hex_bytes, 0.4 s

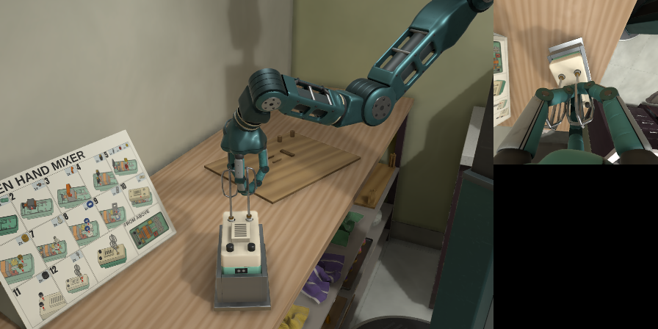R -8 495 877, 3 100 -5, 71 -5 -71, 0, tips 0 -2 150, 7 4 151, -8 5 151. Base. Camera 702, -1 45 89, 100 1 0

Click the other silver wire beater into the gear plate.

8087FF894800800800F5A80083A7DB8277DA8197CE7CC81F800800800
